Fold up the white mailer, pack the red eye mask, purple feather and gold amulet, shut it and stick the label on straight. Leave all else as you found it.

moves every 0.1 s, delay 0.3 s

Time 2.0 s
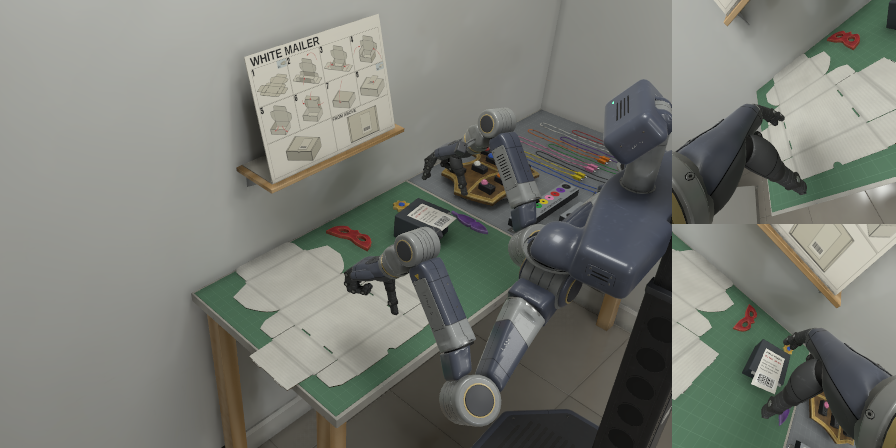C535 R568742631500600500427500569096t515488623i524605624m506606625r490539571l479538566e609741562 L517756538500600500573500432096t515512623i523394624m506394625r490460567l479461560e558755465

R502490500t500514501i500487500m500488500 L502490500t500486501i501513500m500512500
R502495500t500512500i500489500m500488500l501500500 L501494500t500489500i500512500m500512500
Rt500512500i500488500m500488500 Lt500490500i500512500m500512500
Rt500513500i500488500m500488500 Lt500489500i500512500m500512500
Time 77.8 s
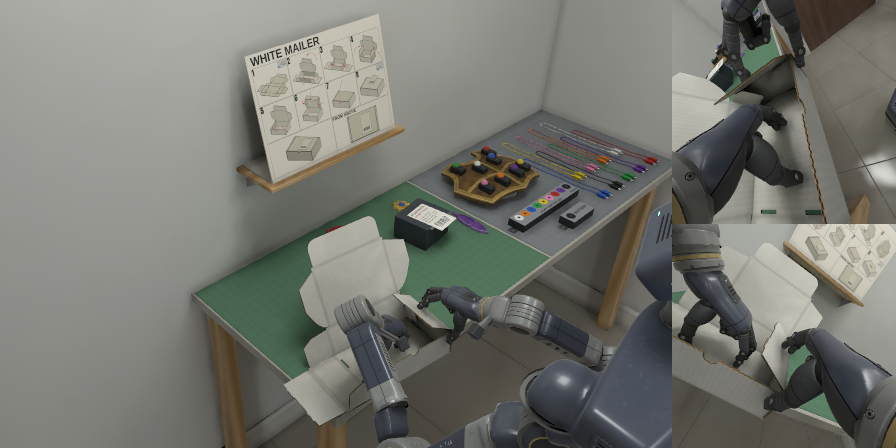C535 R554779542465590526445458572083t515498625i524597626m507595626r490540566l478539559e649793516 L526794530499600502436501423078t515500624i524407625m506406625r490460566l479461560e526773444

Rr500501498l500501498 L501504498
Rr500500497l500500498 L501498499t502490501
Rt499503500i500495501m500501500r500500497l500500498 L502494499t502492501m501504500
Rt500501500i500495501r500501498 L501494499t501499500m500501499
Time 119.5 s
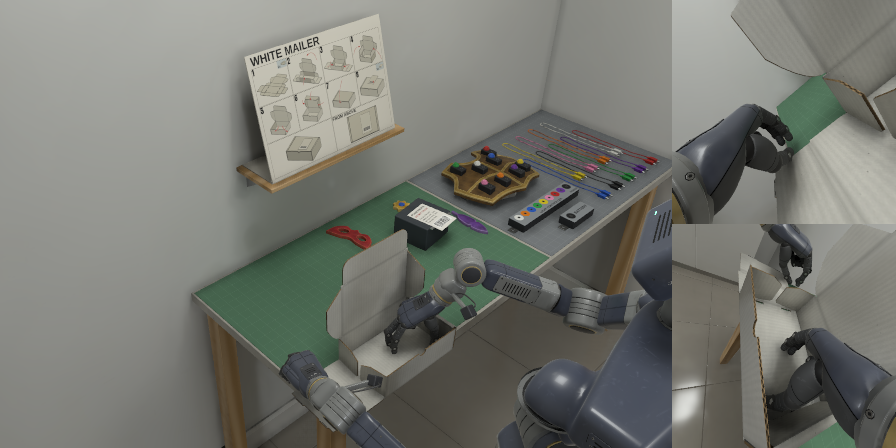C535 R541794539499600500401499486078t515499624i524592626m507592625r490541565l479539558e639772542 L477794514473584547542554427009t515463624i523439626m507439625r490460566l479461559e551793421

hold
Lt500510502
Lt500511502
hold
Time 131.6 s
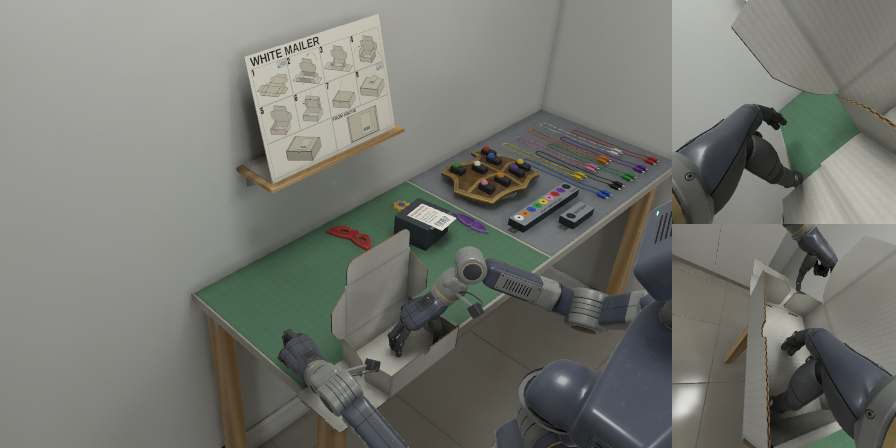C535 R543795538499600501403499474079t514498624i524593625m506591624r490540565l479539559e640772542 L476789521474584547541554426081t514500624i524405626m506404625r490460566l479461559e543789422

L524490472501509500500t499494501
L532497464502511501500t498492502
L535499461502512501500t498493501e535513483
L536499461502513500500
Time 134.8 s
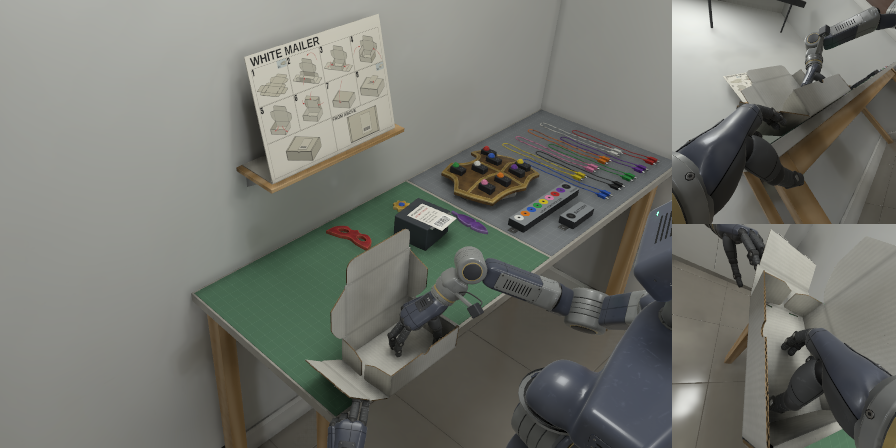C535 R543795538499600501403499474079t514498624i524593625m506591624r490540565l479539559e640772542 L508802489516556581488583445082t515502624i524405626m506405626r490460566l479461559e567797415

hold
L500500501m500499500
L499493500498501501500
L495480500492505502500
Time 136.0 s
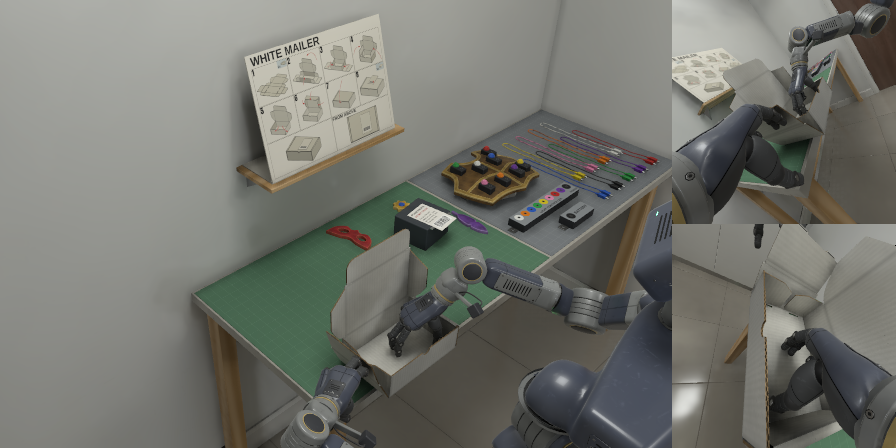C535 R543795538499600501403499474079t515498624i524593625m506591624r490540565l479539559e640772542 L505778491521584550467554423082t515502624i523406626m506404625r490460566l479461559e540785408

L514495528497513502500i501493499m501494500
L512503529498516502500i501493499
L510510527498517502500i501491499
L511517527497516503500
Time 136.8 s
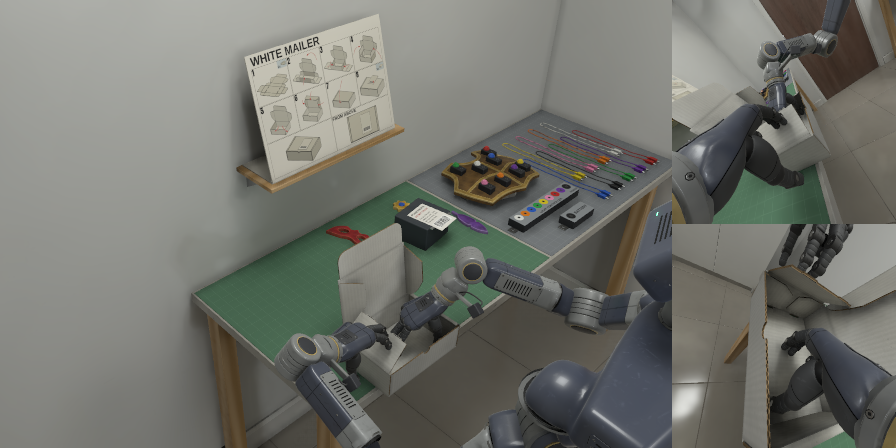C535 R543795538498600501403499474081t514497624i524593625m506591624r490540565l479539559e640772542 L515776510530591529434542438084t515502624i525402625m507403625r490460566l479461559e521770424

L506514502505495524500
L507513500510494528500i500503501m500501501
L506510500511495525500i500503501m500501500
L503504500506498513500m500501500
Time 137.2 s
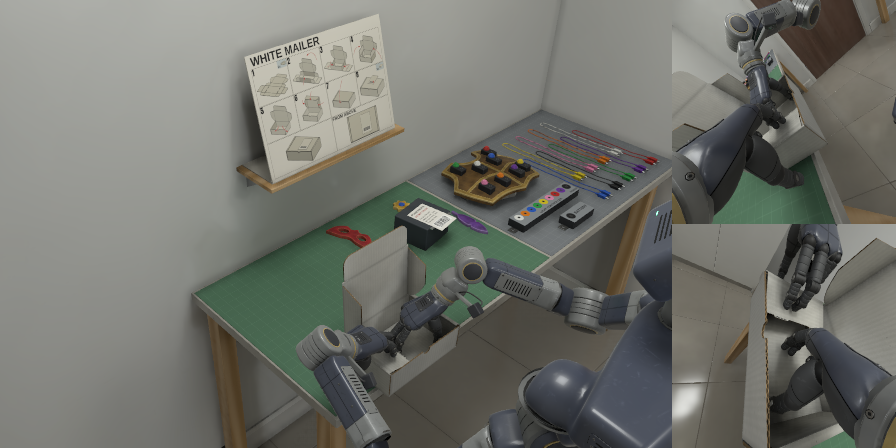C535 R543795538498600501403499474081t514497624i524594625m506591624r490540565l479539559e640772542 L517785513506596527427523436085t515502624i524402625m506403625r490460566l479461559e521770424

hold
L499502501i500503501
L499502501500500500500
hold
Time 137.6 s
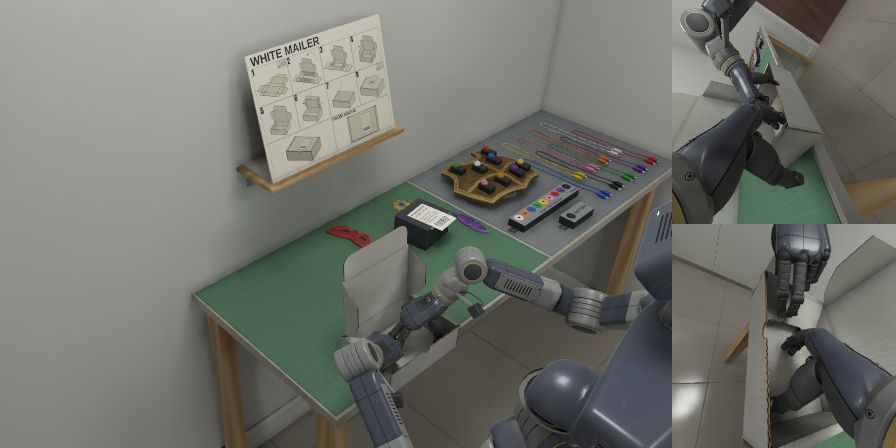C535 R543795538498600501403499474081t514497624i524594625m506591624r490540565l479539559e640772542 L518787513479590538426510434084t515502624i523403625m506404625r490460566l479461559e529779416

Li501503500
Lt502486500i498500500m498513500
Lt504471501m497514501
Lt503471501i498505500m497509503
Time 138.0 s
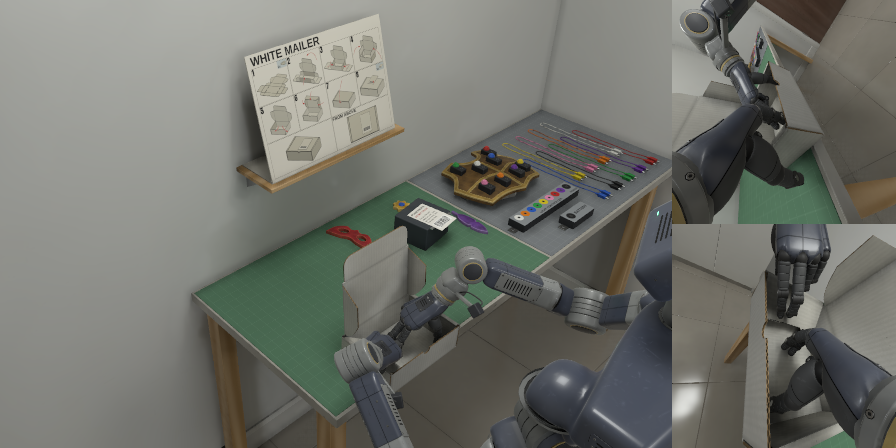C535 R543795538498600501403499474081t514497624i524594625m506591624r490540565l479539559e640772542 L518787513479590538426511434084t515502624i524403626m506404625r490460566l479461559e530779416

Lt503475500i499516501m497508503
Lt501485499i501517501m497509503
Li504508502m497509502
Lt500495499i505508502m499510502
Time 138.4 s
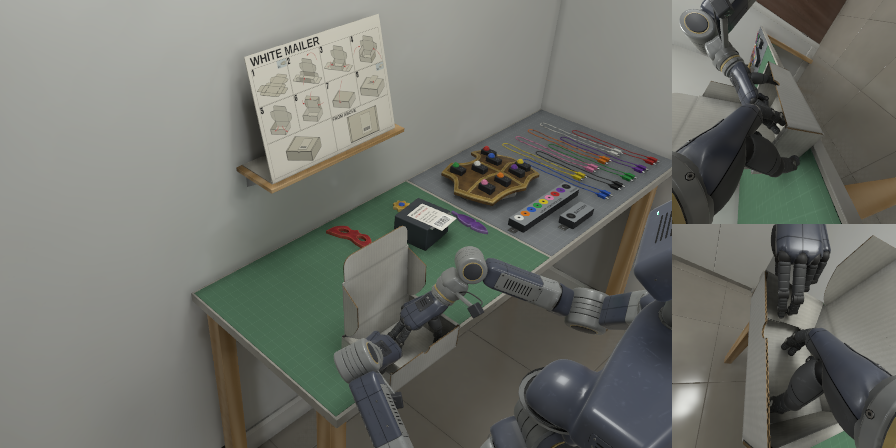C535 R543795538499600501403499474081t514497624i524594625m506591624r490540565l479539559e640772542 L518787513479590538426511434050t518474626i522406625m503413628r490460566l479461559e530779416

Lt500490497i504509502m501509501
Lt500486495
Lt499485494i498510500
Lt499484494i497509500
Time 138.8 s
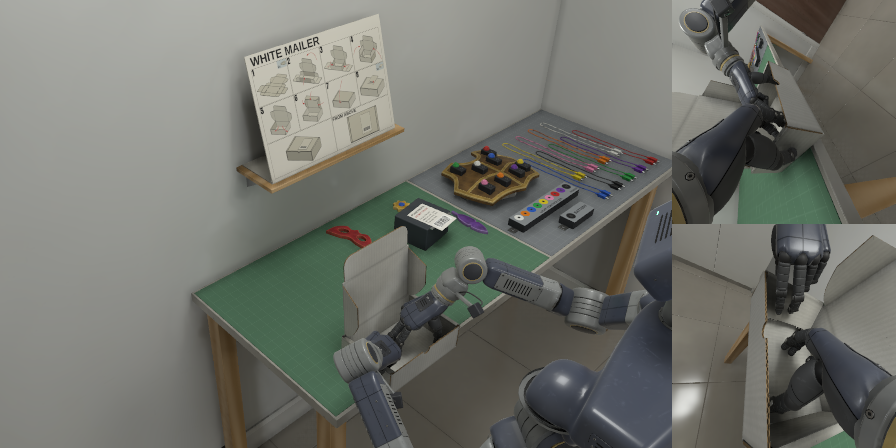C535 R543795538498600501403499474081t514497624i524594625m506591624r490540565l479539559e640772542 L518787513479590538426511434031t519465625i526416628m500421631r490460566l479461559e530779416

Lt498483493
hold
L502499502498500502500t498496498i498525494m505521491r500500499
L503499504493501508500t500481491i496532491m505529487r500500497l500500498
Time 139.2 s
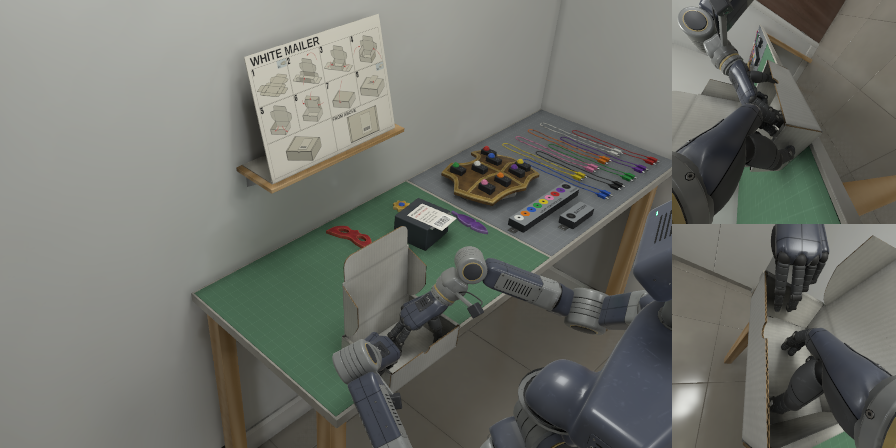C535 R543795538498600501403499474081t514497624i524593625m506591624r490540565l479539559e640772542 L517788513479590538426510433021t518461623i525423629m501425631r490460566l479461559e530779416

L503500505488501513500t503466481i495535488m502531485l501500497
L501502503486500515500t504459476m499524488r500500497
L500504501488500513500i491527490r500500497l501499497
L501502500i489518492m497515492r500500497
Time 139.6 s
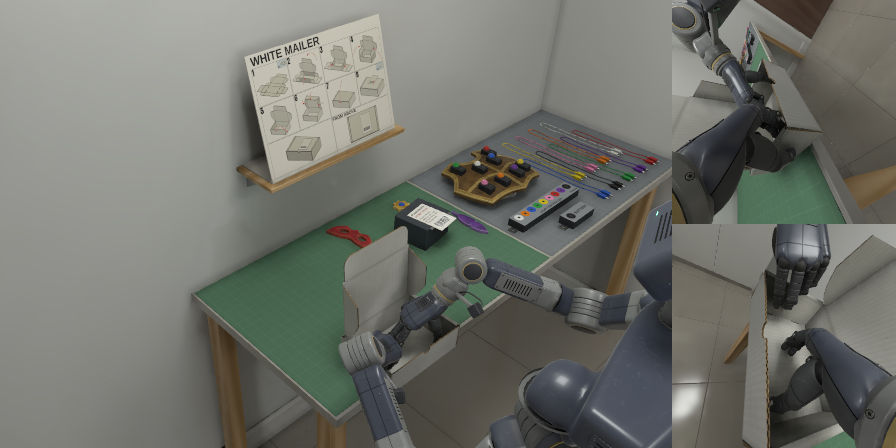C535 R543795538498600501403499474081t514497624i524593625m506591624r490540565l479539559e640772542 L518788514472591532425500434015t519465624i526434627m507436627r490460564l478461558e528777417

L499499501499500501500t503461476m500512494r500500497l500500498
R503516499 L498498501501500499500m501512495r500500497l500500498e497497498
L499497500502500498500
L499496500t503462476r499499498l500499498
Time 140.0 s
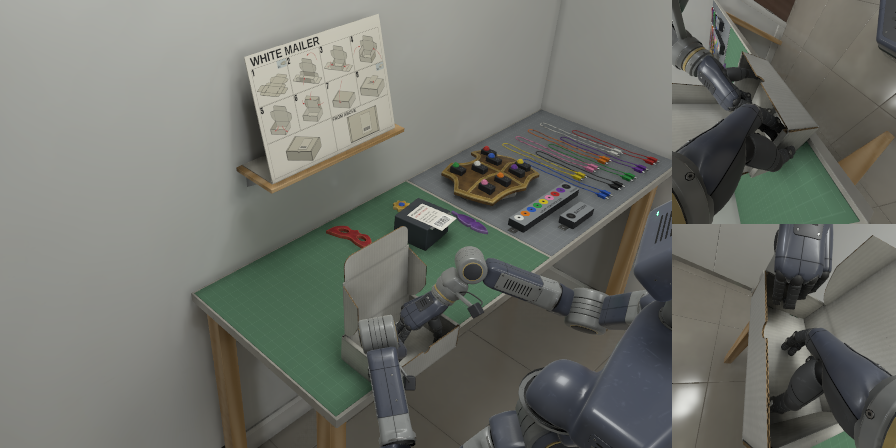C535 R543795538498600501403499474081t514497624i523593625m506591624r490540565l479539559e640772542 L517788514459589521426481435003t519461623i523442626m504444624r490460561l479460555e522771422

L499495500502499498500
L499494500502499498500
L499494500502499499500t504462476r500499499l500499499
hold
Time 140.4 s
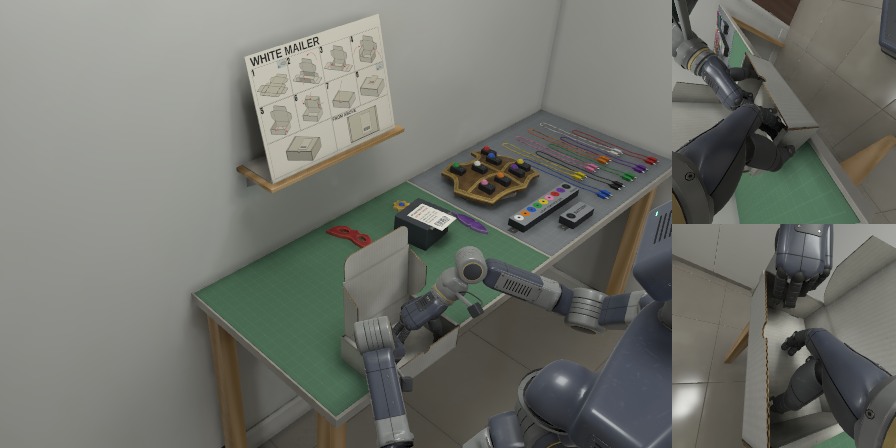C535 R543795539498600501403499474081t514497624i523593625m506591624r490540565l479539559e640772543 L517788514462590522426484435003t519460623i524442626m505443625r490459558l479460552e522771421

hold
L500496500500500500500t504462475i496519492r500499499
hold
L500497500m500513494r500499499
L499498500498499497500t502468481i496516494m501511496
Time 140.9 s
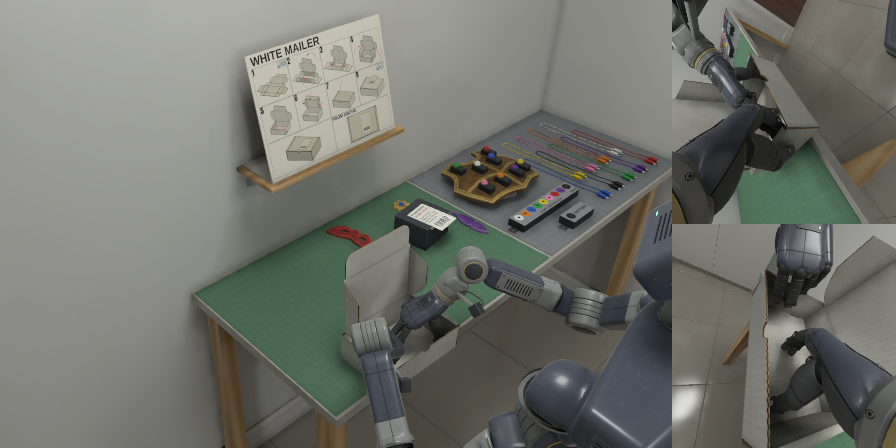C535 R543794539497600500403497475081t514497624i523593625m506591624r490540565l479539559e640772542 L517787514463590524426487434003t519460623i524441626m505442625r490458557l478458551e522772420

L498500501493499486500t501473485i496513495m501507497
L496501501488498477500t501477489i497511496m500506498
L496502502486498473500t500480491i498509497
L497503502487499476500t500483492i498508497m500506498
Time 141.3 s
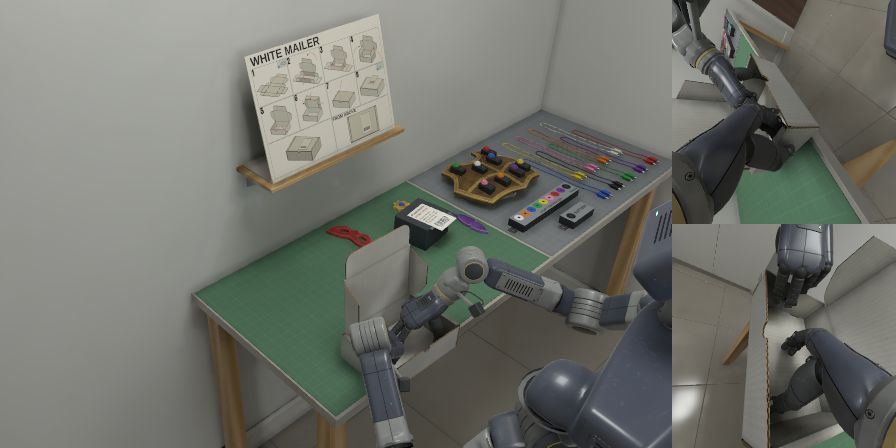C535 R543794539497600500403497475081t514497624i523593625m506591624r490540565l479539559e640772542 L517787514465591524425488435003t520459623i525441626m505441626r490457556l478458551e522771421

L500505502492499487500t500485493i498507497m500506498
L502508501496500497500t499486494i499507498
L502512501t500486494i499506498
L501515501t500487495m500505498
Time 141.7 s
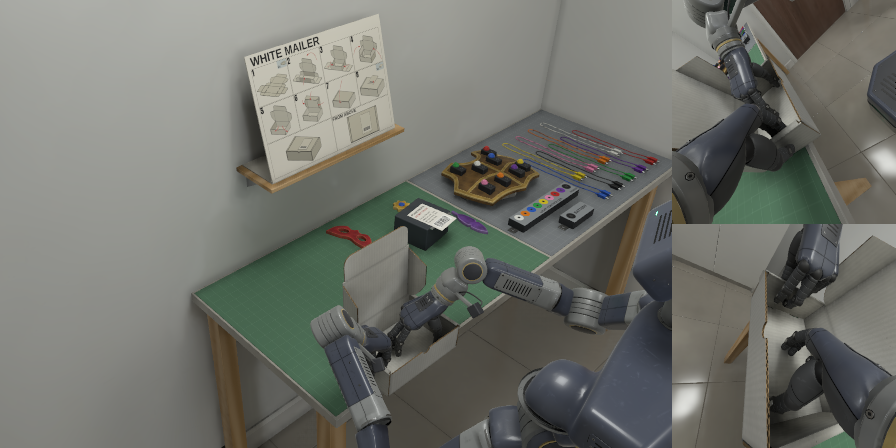C535 R543795538498600501403499474081t514497624i523593625m506591624r490540565l479539559e640772542 L516788514500600506425504434004t519459622i525440626m505440626r490457556l478458551e518766430

L501519501t498490497i497510497m500508496
L501521501t498490497i498509497
L501520500
hold
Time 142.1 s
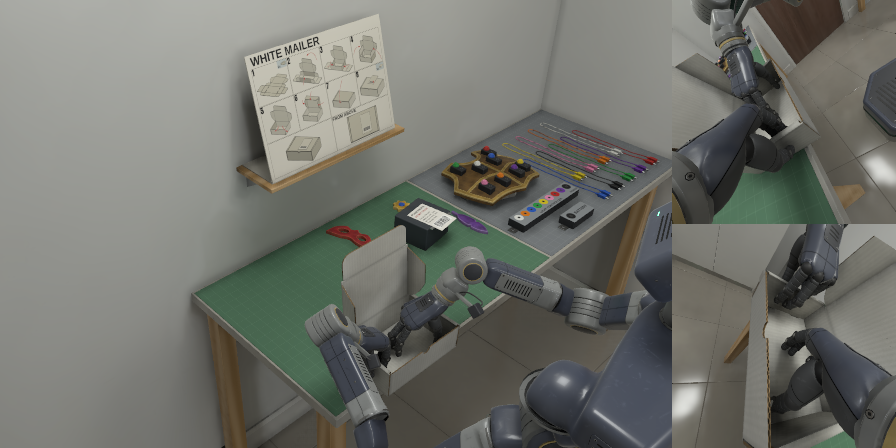C535 R543795538498600501403499475080t513497624i523593625m505591624r490540565l479539559e640772542 L516789514501600505425504434004t519461623i524441626m505441626r490457555l478458551e518765431

hold
L498520502t498490496i499506498m500504498
L496521504t498492497i499505498m501503499
L497522502t498493498i499504499
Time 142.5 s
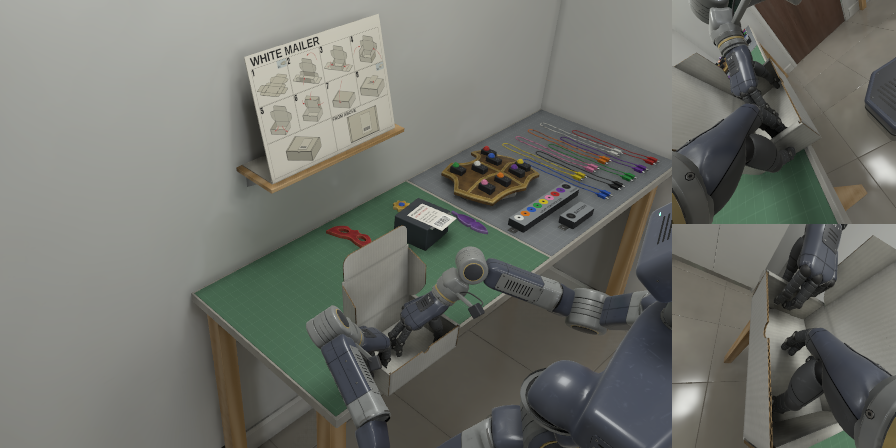C535 R544795538498600501403499475080t513498624i524593625m505592625r490540565l479539559e640772542 L517789514501600505425504434004t518463624i524444625m505443624r490457554l478458551e518766431

L499521498t498493498i499503499m500502500e502503496
L501521496t498493498i499502499m500501500
L503521494t498494498r500500503
L503521494t498494499r500500504
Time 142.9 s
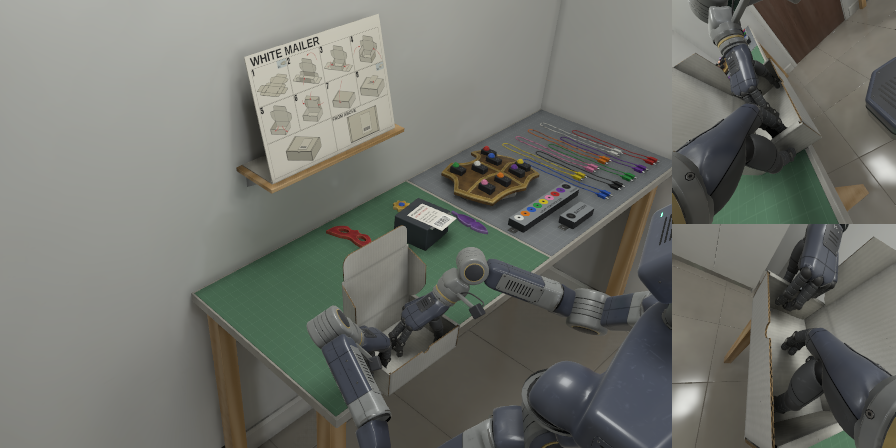C535 R544795538498600501403499475080t512499624i524593625m505593625r490540565l479539559e640772542 L517790515500600506425504434005t518465624i524445625m506444624r490457553l478458551e518766431

Ll501500501
Li500501500
Lt500494498r500501504
L501518495t500496499m499500500r500501502
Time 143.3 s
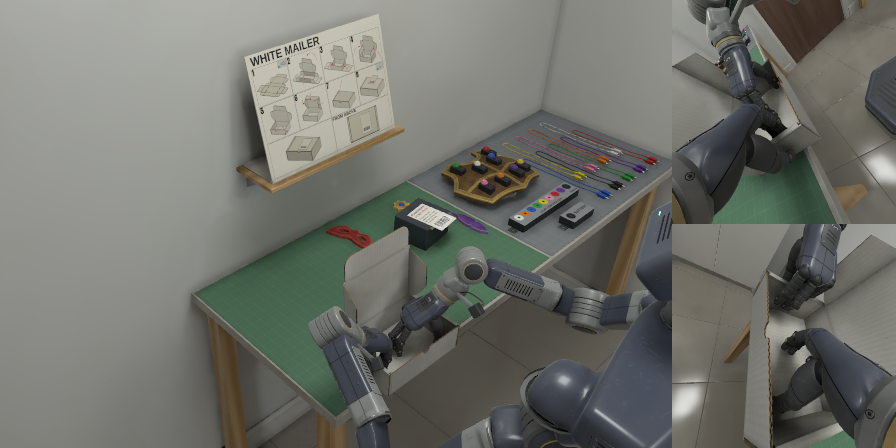C535 R544795538498600501403499474080t513498624i524593625m506592625r490540565l479539559e640772542 L517790514500600506425504434006t516466624i523445624m506444624r490457554l478458551e518766430

L500506496t500499500i500501500m499500500r500500501
L499491498t500501500i500499500m500499500
L498474499t501502500i500498500m501498500r500500499
L498462499500499498500t500504500i500498499m501498499r500500499
L495467498500495496500t500505500i500497499m500497499
L491477496500489492500t500511500i500488500m500487500r500503503l500502502e495492495
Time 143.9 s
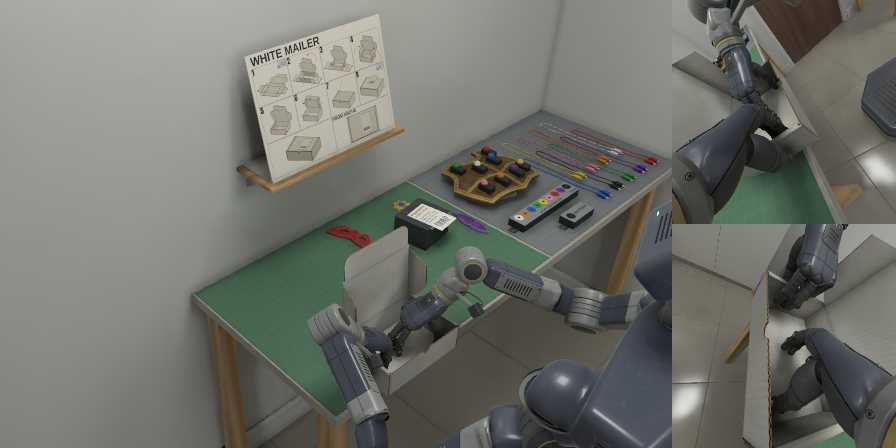C535 R543795538499600501403499474080t513497624i524593625m506591624r490540565l479539559e640772543 L517788514502600503425503434008t515466624i524443625m506443625r490457555l478458552e517765431

L485486494501482487500t500515500i500482501m500482501r500502505l501502503
L481493493502476483500r500502508l501502504
L480497493503474481500i500492500l500501505
L480498493503474481500l500500504
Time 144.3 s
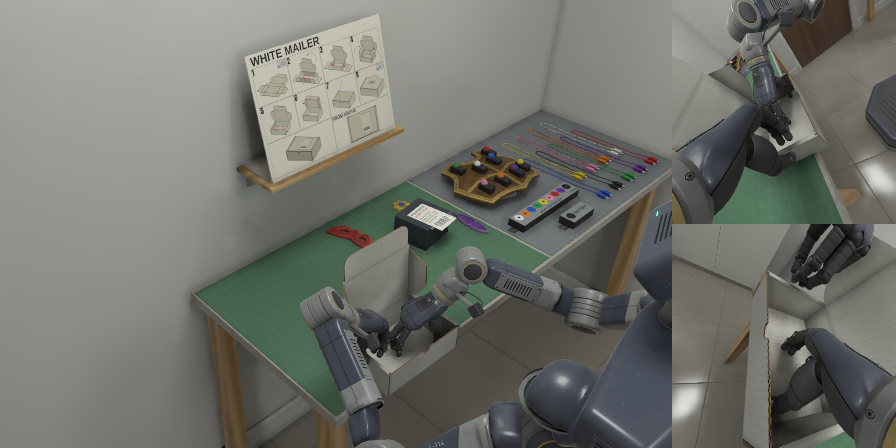C535 R543795538498600501403499474080t513497624i523593625m506591624r490540565l479539559e640772542 L515774513508600503431508428021t515472624i524437625m507436624r491458555l478459552e514759431

L481498492502475482500m500499500r499500502
L481497492502475482500r499500502e512514483
L481497492502475482500r500500502l500500501e513514483
L482498492502475482500r500500502e515516485
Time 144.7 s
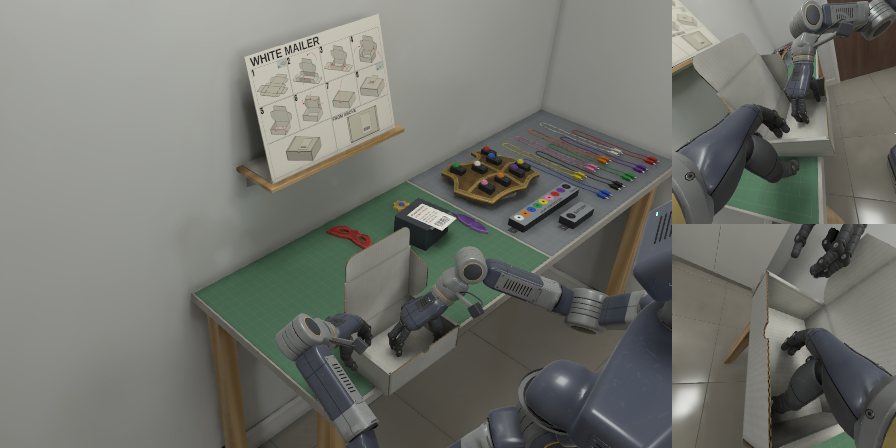C535 R543795538498600501403499474080t513497624i524593625m506591624r490540565l479539559e640772542 L507771510532594515467525409047t515484624i524422625m507422625r491460563l479461558e517766424

L482498492502474482500e517518487
L481498492502473481500e518517488
L480498494503472480500e518516490
L479498498503471480500
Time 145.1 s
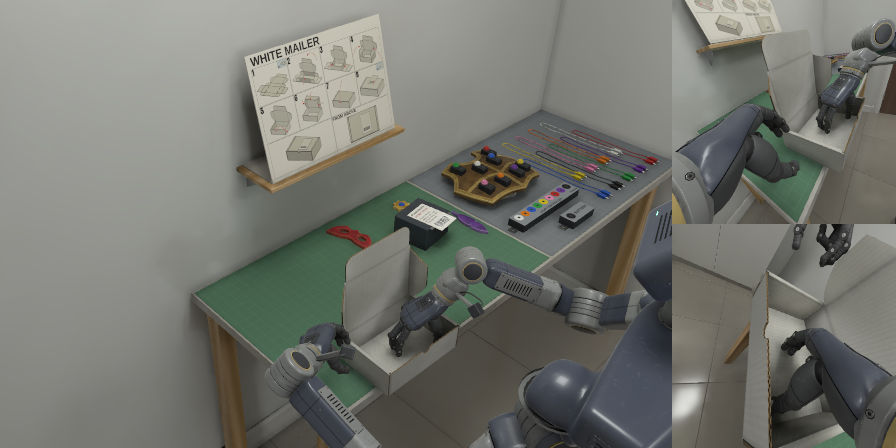C535 R543795538498600501403499474080t513497624i523593625m506591624r490540565l479539559e640772542 L499769507548581533512531406048t515485624i524422625m507422625r490460565l478461559e523772417

L480498504502475482500
L481499512502480485500
L478502525502481487500
L475503535501482487500
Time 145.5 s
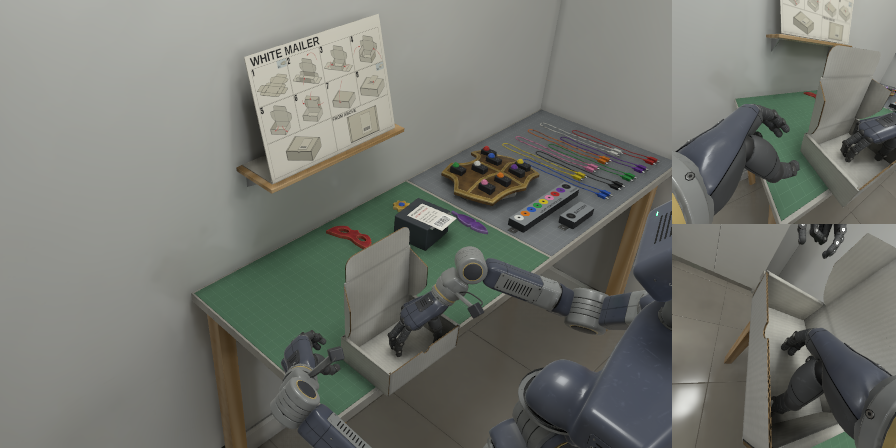C535 R543795538498600501403499474080t513497624i523593625m506591624r490540565l479539559e640772542 L490767505550564557559523422048t515485624i524422625m507422625r490460566l478461560e531779413

L477502539501484488500
L482502539501488490500e487490518
L497502535500497494500
L512501529500506497500
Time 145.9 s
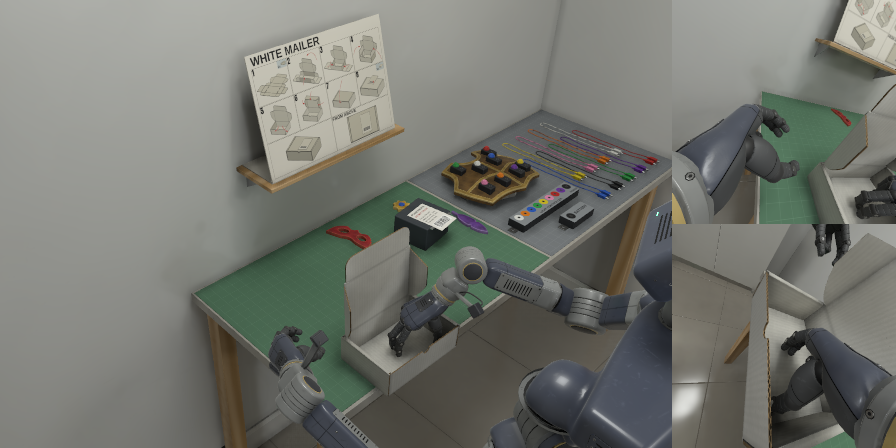C535 R543795538498600501403499474080t513497624i523593625m506591624r490540565l479539559e640772542 L480767515544552573582509444048t515485624i524422625m507422625r490460566l478461560e531780418

L519500517500509499500
L520500505500507500500
L518500495
L517501488500502500500
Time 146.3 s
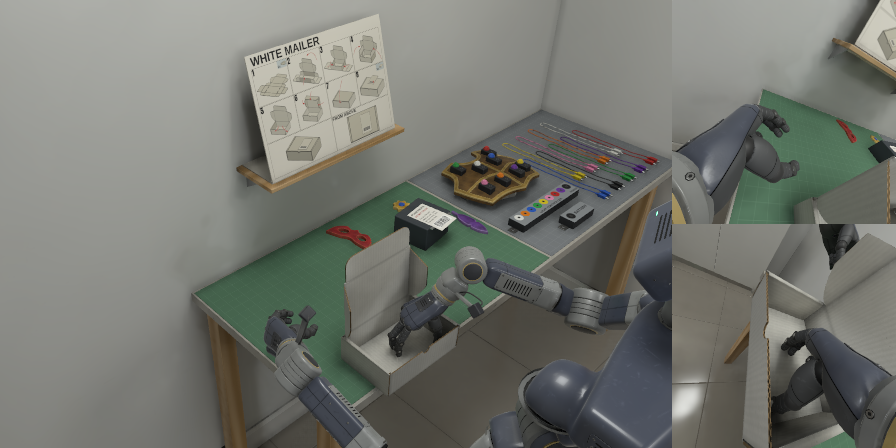C535 R543795538498600501403499474080t513497624i524593625m506591624r490540565l479539559e640772542 L478767530545547576586500449048t515485624i524422625m507422625r490460566l478461560e526776425

L518501487500504500500
L519500490500505500500
L520500494500508500500e503502494
L520501498499511500500
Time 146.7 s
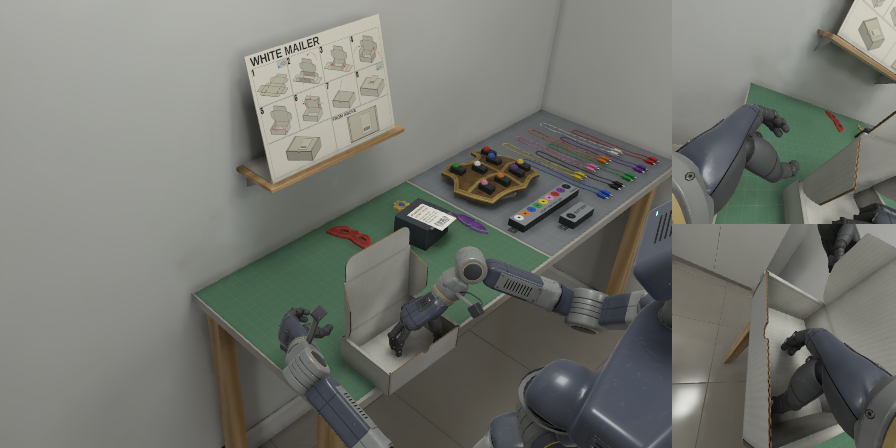C535 R543795538498600501403499474080t513497624i524593625m506591624r490540565l479539559e640772542 L486767529550547573582500443048t515485624i524422625m507422625r490460566l478461560e529779424

L519501504499514500500
L519500509500516500500
L518500514500516500500
L515500516500515500500
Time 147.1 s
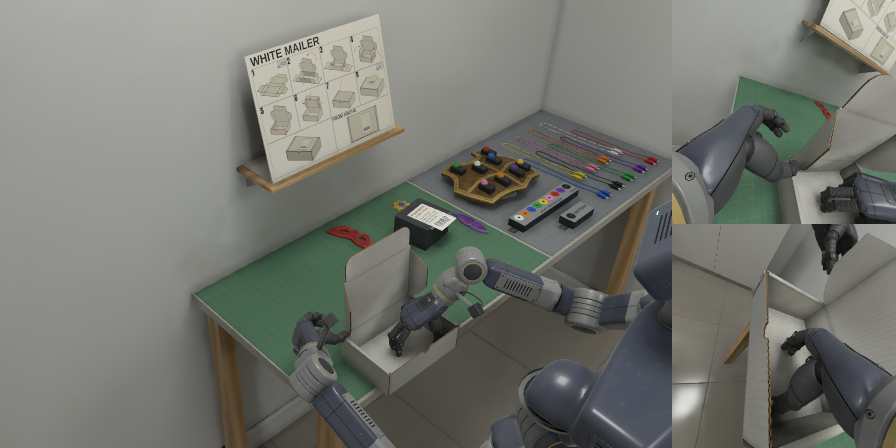C535 R543795538498600501403499474080t513497624i524593625m506591624r490540565l479539559e640772542 L495767525559547566575500434048t515484624i524422625m507422625r490460566l478461560e530780421

L509500510500509500500
L503500504500503500500
hold
hold
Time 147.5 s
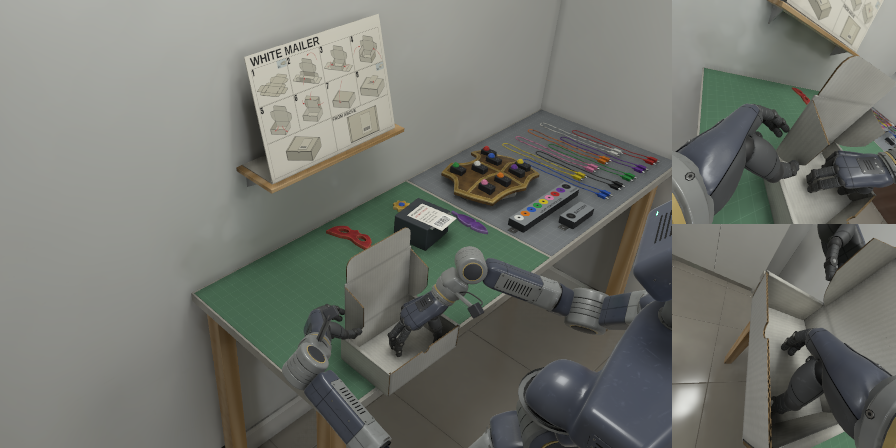C535 R543795538498600501403499474080t513497624i524593625m506591624r490540565l479539559e640772542 L503767530573547550557500418047t515484624i524422625m507422625r490460566l478461560e526776427

L503501504501499500500t500496500i500504500m500504500
L506502508501498499500t500495500i500505500m500505500
L506502509500497499500i500505500m500505500
L504501508500496499500t500496500i500505500m500505500
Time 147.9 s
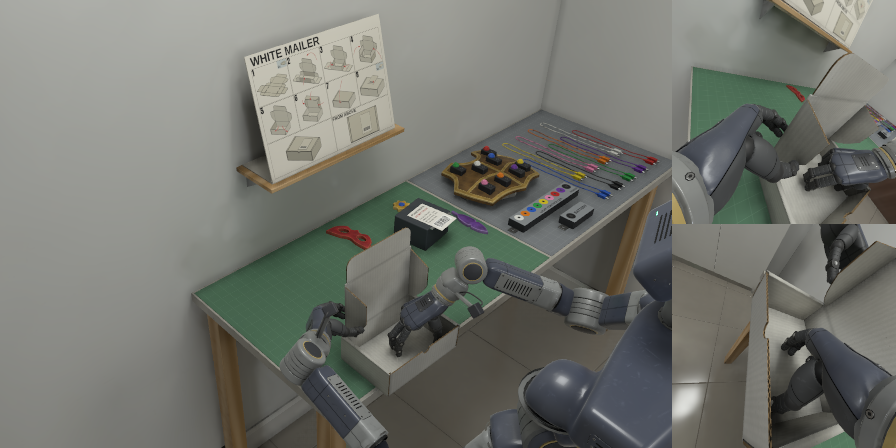C535 R543795538498600501403499474080t513497624i524593625m506591624r490540565l479539559e640772542 L504767530574547548555500416047t515484624i524422625m507422625r490460566l478461560e525775428

L503501507500496500500t500496500i500505500m500505500
L502501507500496500500t500501500i500505500m500505500
L501500506500496500500t500501500i500505500m500505500
L500500505500497500500i500505500m500505500
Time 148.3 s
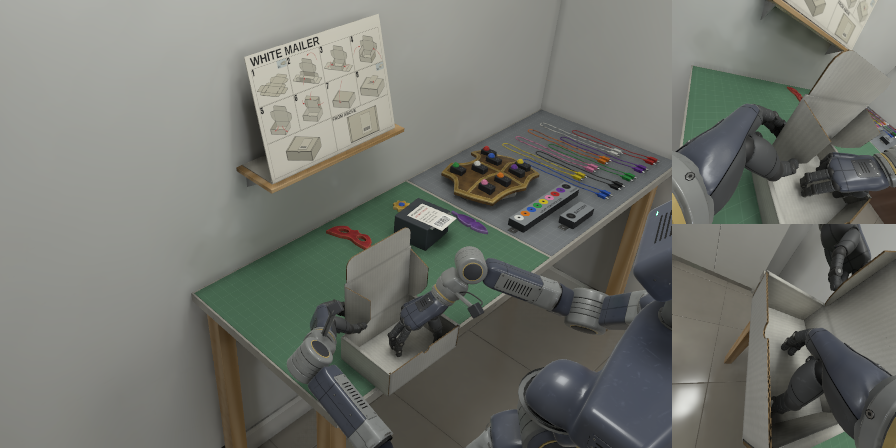C535 R543795538498600501403499474080t513497624i524593625m506591624r490540565l479539559e640772542 L506768533572546552558500419038t515481624i524428625m507428625r490460566l478461560e527777429

L500501504500498500500i500505500m500505500
L500501503500498500500i500505500m500505500
L499501503500498500500i500506500m500505500
L499501503500498500500i500506500m500505500e499499498
